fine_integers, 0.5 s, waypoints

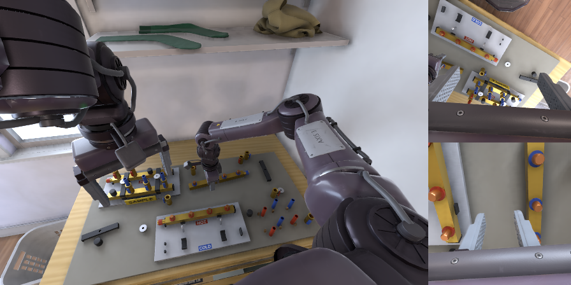R 509 -303 105, -1 -2 -100, 94 -35 0, 39. L 373 -45 477, 0 0 -100, 0 100 0, 110. Base. Camera 124 -51 764, 61 -42 -67, -57 -82 0
50860,-30260,10471,25708,17865,-360,3948,37326,-4516,47743,7,-31398,-42,11000,0,0,0

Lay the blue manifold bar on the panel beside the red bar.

55564,-36891,8775,25383,18410,-100,3948,37275,-4429,47744,8,-31405,-15,11000,-29,61,1
